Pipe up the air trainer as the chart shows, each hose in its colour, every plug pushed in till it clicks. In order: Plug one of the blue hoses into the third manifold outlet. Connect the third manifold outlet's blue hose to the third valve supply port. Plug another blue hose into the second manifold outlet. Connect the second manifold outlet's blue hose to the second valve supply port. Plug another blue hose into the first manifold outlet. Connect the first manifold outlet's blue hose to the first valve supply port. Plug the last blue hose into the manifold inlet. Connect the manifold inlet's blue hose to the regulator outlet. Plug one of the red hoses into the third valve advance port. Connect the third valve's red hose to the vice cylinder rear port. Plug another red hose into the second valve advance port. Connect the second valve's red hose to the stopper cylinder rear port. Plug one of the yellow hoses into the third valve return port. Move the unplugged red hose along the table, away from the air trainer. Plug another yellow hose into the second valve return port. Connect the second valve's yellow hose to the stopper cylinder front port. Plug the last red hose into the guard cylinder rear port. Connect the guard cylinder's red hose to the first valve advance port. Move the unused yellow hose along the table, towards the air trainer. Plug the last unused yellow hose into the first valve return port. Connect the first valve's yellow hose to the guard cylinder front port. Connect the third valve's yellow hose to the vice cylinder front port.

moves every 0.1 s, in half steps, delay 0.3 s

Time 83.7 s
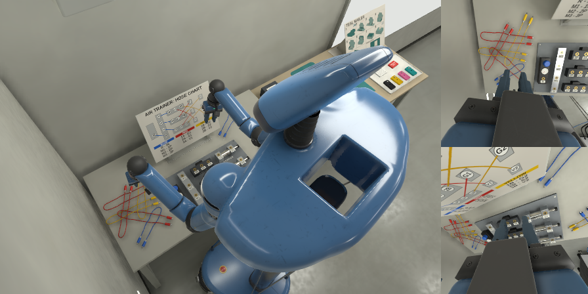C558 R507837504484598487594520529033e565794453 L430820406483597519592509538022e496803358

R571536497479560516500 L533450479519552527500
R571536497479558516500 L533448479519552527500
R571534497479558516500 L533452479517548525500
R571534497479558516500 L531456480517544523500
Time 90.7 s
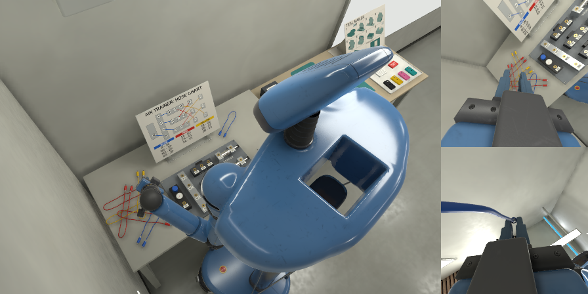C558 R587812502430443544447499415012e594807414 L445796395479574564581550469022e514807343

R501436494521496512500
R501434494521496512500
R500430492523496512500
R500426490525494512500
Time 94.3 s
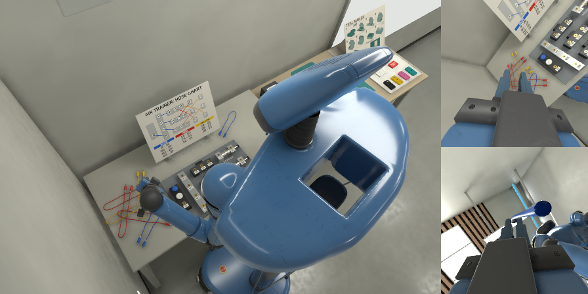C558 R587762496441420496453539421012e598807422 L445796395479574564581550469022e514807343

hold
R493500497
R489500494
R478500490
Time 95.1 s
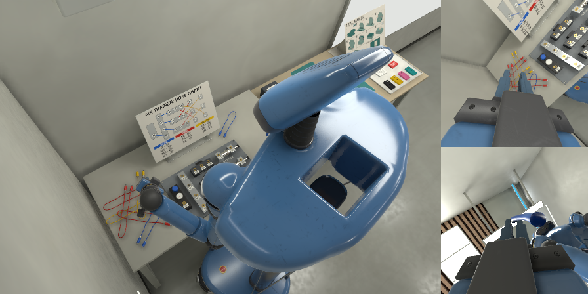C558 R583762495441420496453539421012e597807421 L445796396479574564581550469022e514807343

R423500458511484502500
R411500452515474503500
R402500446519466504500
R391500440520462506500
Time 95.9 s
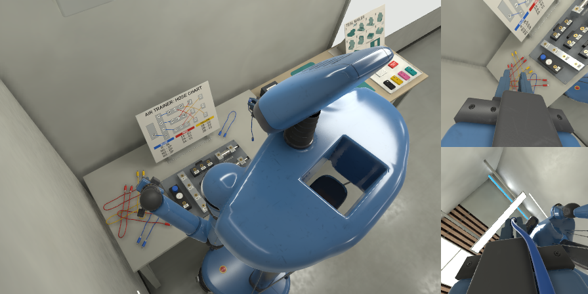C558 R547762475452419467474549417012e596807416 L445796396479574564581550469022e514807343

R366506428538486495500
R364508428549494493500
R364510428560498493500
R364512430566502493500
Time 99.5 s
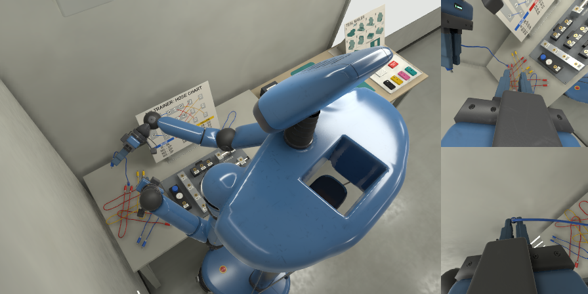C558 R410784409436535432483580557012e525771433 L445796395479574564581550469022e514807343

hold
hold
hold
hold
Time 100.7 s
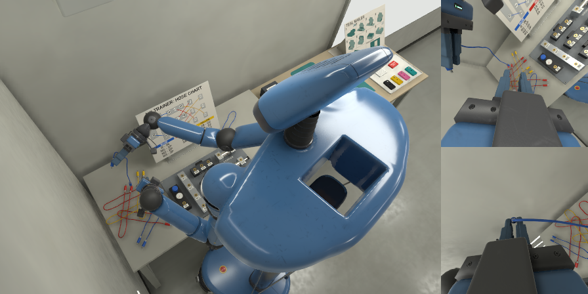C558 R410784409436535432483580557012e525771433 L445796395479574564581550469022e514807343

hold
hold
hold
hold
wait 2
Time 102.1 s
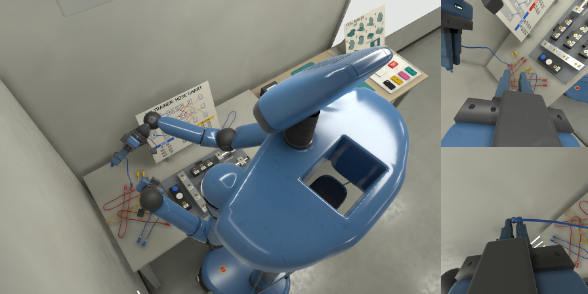C558 R410784409436535432483580557012e525771433 L445796395479574564581550469022e514807343

L523578471475466485500
L534592453465458486500
L541596435458454492500
R502498500 L541586419455454498500
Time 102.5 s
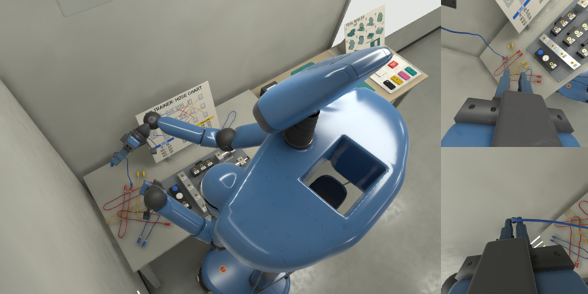C558 R409784409436535432483580557012e525771433 L447806393477581554588541477022e519807342

L540570409454458505500
L534550410458466512500
L523530420464476515500
L515514442474484513500
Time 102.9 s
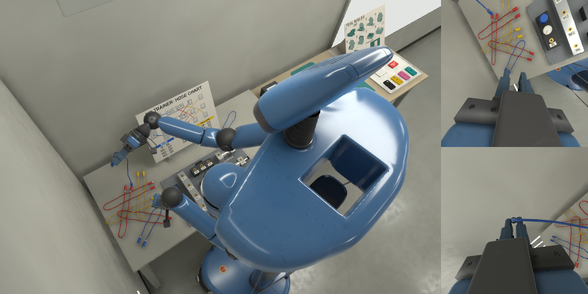C558 R410784410436535432483580557012e525771433 L455826377468593516595533497022e535805333

L509506464483490509500
L503502483
hold
L500500500498500500500
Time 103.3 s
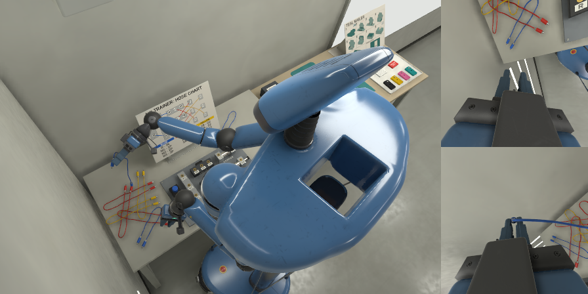C558 R410784409436535432483580557012e525771433 L460832362459590488591542504022e544801322

hold
hold
R501502496
R500506492
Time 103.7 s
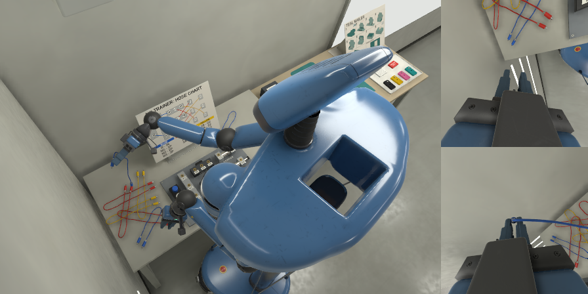C558 R410784410436535432483580557012e525771433 L460832361458589485590543504022e545800320

R497512486
R497518482
R497526476
R499534472 L500498500
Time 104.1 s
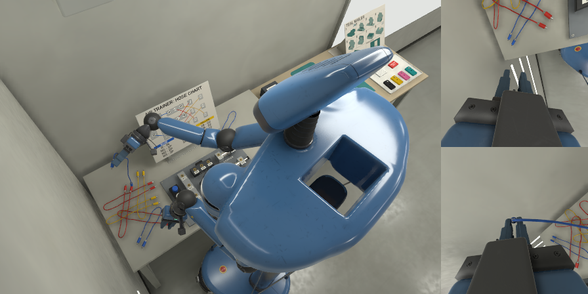C558 R410785408436535432483580557012e525771432 L460832361458589485590543504022e545801320

R498544470505506503500
R497550472508512509500
R500558480512512510500
R504564487518512509500
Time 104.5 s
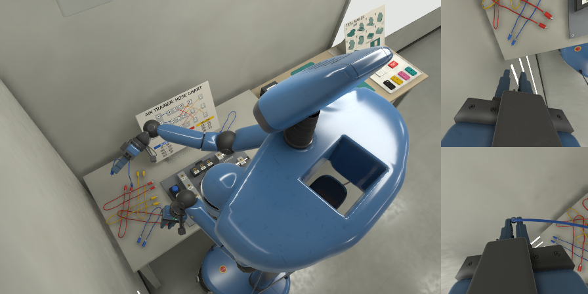C558 R409792403436535432483580558012e525772430 L460832361458589485590543504022e545801320

R512570498526508509500
R522574510534502508500
R533576524540496505500
R543576534545492502500
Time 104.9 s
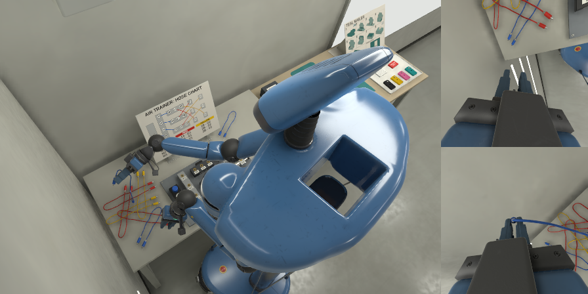C558 R409806399428538442483571568012e530779425 L460832361458589485590543504022e545801320

R553572545549488499500
R565568553550484494500
R573562561547484491500
R578556566543486490500
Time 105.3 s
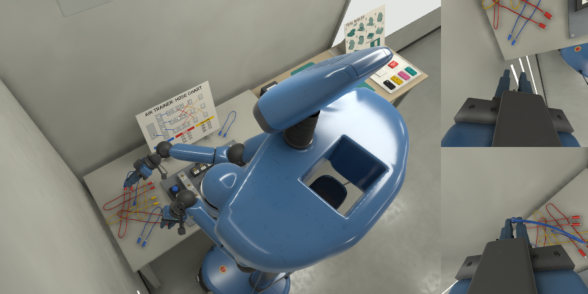C558 R417822405428552454478546586012e538786423 L460832361458589485590543504022e545801320

R582550568535490493500
R584546567527494495500
R582544568520498496500
R580548566514500497500
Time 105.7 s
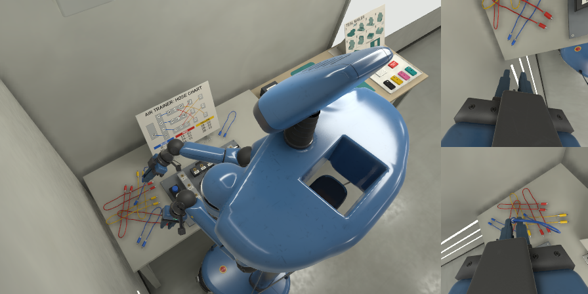C558 R434836418437570467469516594012e548793425 L460832361458589485590543504022e545801320

R575554563511500496500
R570556558511500492500
R564560549510498488500
R557566542507496484500
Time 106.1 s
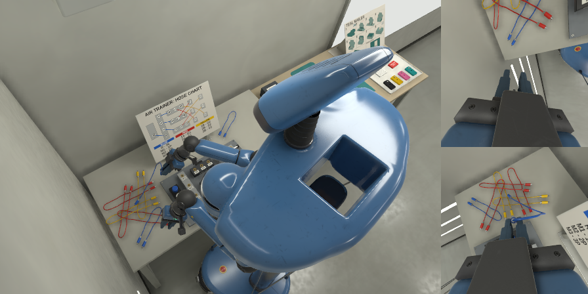C558 R452846433439576477468503595012e563801426 L460832361458589485590543504022e545801320

R545566534506496487500
R534562528504498491500
R526554519
R519546513
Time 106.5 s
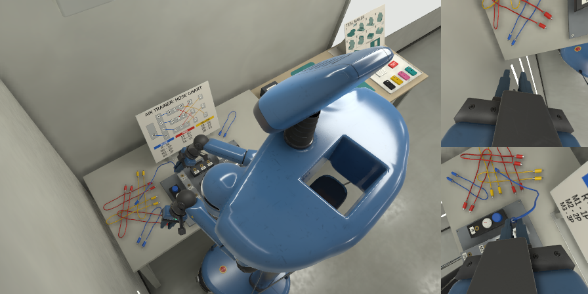C558 R465860444447582480466500594012e571803426 L460832361458589485590543504022e545801320

R511534506
R505524505 L500500500
R503514504
R502508502
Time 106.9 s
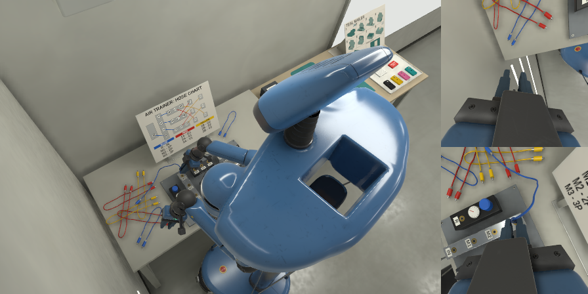C558 R471872448449584481465500594012e572803428 L460832361458589485590543504022e545801320

hold
hold
hold
hold
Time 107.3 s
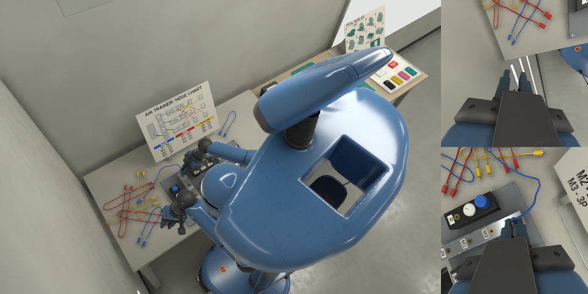C558 R471875448449584481466500594012e571803428 L460832361458589485590543504022e545801320

R500506498
R501512496
R502514498
R502514500
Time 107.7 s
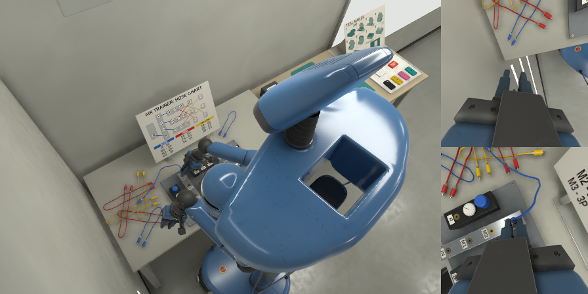C558 R471875448449584481466500594012e571803428 L460832361458589485590543504022e545801321

R500512500
R502512500
hold
R500508498500500498500
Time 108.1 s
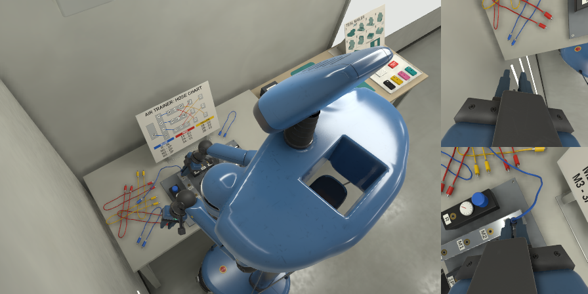C558 R471878448449584481465500594012e571803428 L460832361458589485590543504022e545801321

hold
hold
R502516498
R504524497
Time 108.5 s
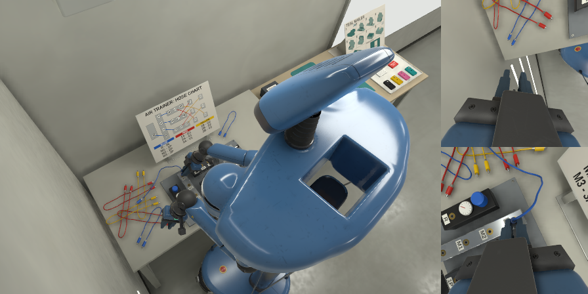C558 R471879448449584481466500594012e570803428 L461832361458589485590543504022e545801320

R504526497
R504528497
R502512498
R502502500
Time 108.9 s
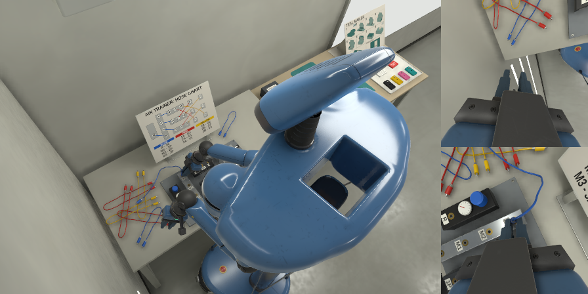C558 R472880448448583481466500594012e570803429 L461832361457589485590543504022e545801320

R502500500
hold
hold
hold
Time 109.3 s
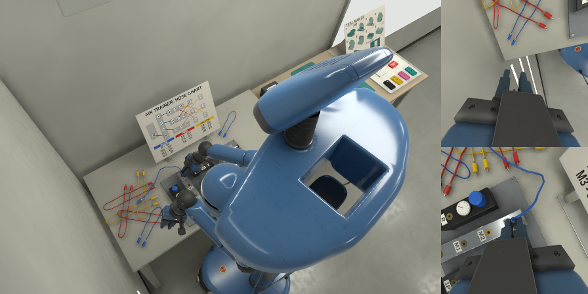C558 R471880448449584481466500594012e570803429 L460832361458589485590543504022e545801320

R502500500500500498510
hold
hold
hold
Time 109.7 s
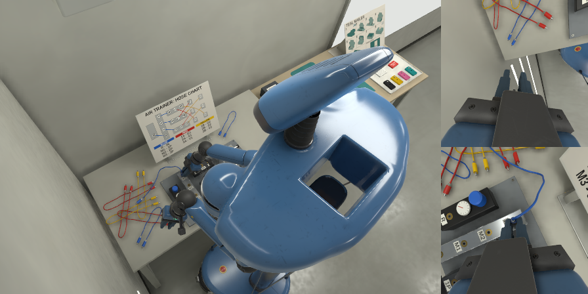C558 R471880448449584481466500594012e570803429 L460832361458589485590543504022e545801321

R502496500 L500500502
R506490501 L492500510496504499500
R511480504502500498500 L480502522487508498500
R520464508506500487500 L460506544477512496500
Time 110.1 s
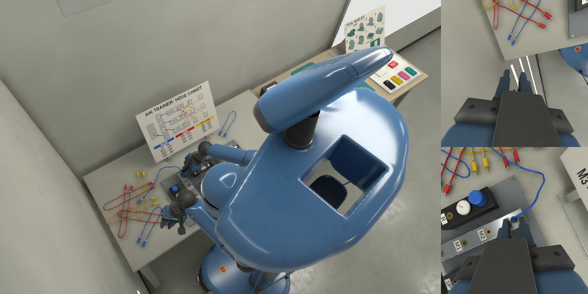C558 R472880448449584481466501594022e570802429 L460832361458589485590543504022e545801321

R529448513509500474500 L441508564467518496500
R533434514513500461500 L430508579460524493500
R533424514518500454500 L423506586456528492500
R527426511515500462500 L421506588456528492500
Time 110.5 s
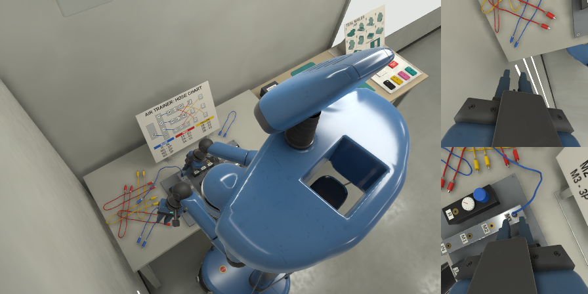C558 R475874449455588484466500594022e572803428 L454833368458588477591541492022e535804326

R520434510510500476500 L422506590456526494500
R527446513506500491500 L422504590456526494500
R537450523507498503500 L423504588456528494500
R558444538509496513500 L428504583460526493500
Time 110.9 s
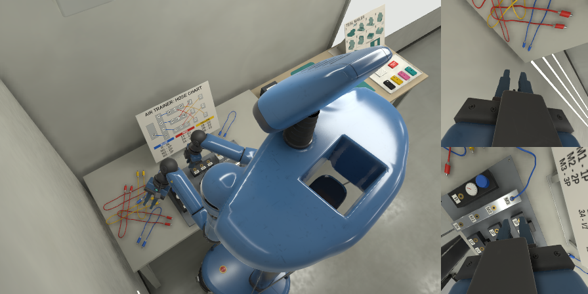C558 R482858452481598494466499594022e568802427 L437835387456579457588528461022e514807348

R575432549512496518500 L437504573466524494500
R584424553514496520500 L453502554475518497500
R586420555514496520500 L473502530485510499500
R586420557514496522500 L488502510496506499500
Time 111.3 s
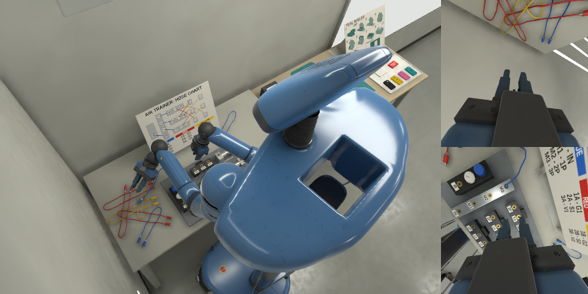C558 R492846458477597500465492593022e575804426 L420835407450564442579507439022e497799372

R586420555514498522500
R586418555514498520500 L500500498
R584418557514496520500
R585420559514496522500
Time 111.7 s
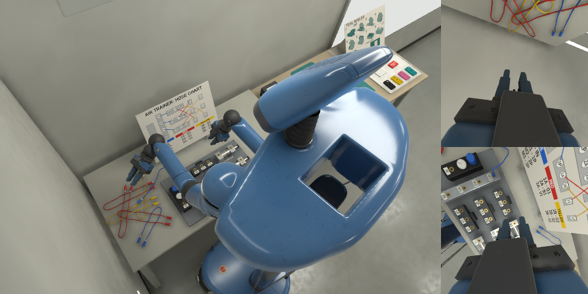C558 R511828471461592509465476591022e590807421 L415836413446559440574499433022e491793382

R585420559514496522500
R580424554514496520500
R572432547514498518500
R553450535509498513500
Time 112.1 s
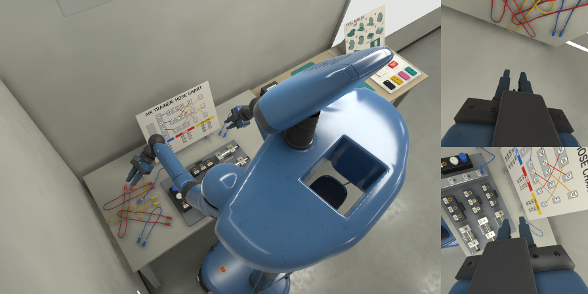C558 R530810483447583517468462587022e596807417 L415836412446559440574500433022e491793382

R531468523505498507500
R514484511
hold
hold
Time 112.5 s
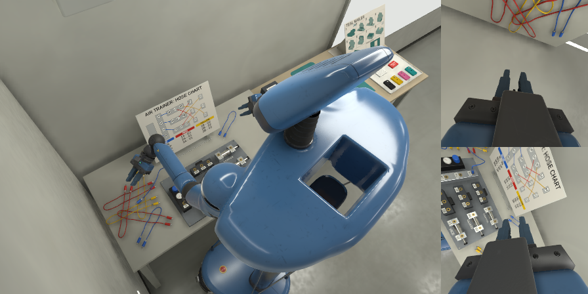C558 R544797492437574522471451582022e595807421 L415836412446559440574500433022e491793382

hold
hold
R500500500 L500500500
R500506500e500506498 L500506500e498506502
R500518500e500518498 L500518500e500516502
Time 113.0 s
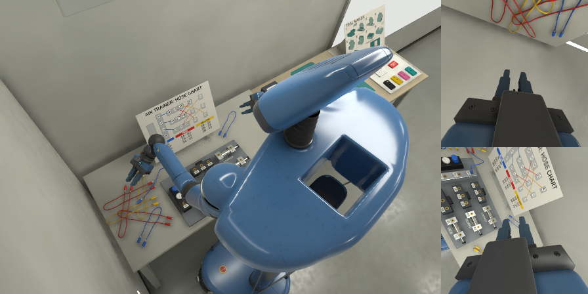C558 R545796492437574522471451582022e595807422 L415836412446559440574500433022e491793382

R500530500e500532500 L500530500e500530502
R500540500e502540498 L500538500e500538502
R500548500e502542491 L500548500e498540502
R500546500e502540491 L500548500e498538502
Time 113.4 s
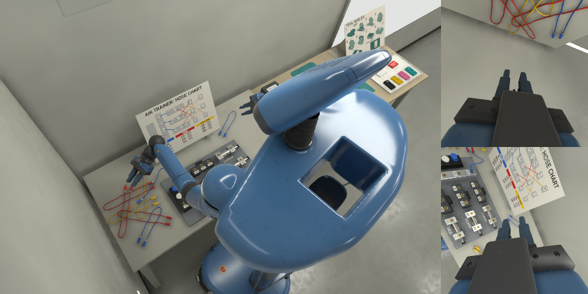C558 R545799492437574522471451582022e595809422 L415839412446559440574500433022e491795382

R500542500e501538496 L500542500e500538502
R500540500e502538498 L500538500e500538502
R502536498e500538500 L500536500e500538500
R502536498e500540500 L500536500e500538500
